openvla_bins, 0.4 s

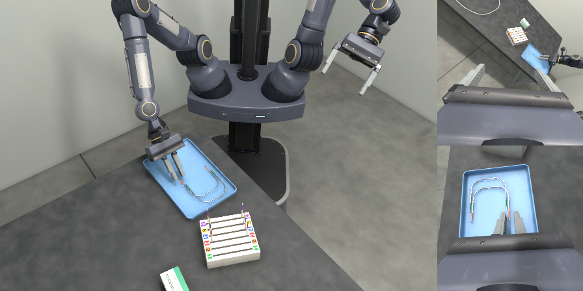R -128 91 1227, 41 90 17, -81 44 -39, 16. L 350 -183 1092, -50 87 5, -87 -50 2, 110. Camera 991, -1 -68 -73

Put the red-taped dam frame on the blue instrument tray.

141 115 71 137 136 143 65 128 128 128 128 128 128 255
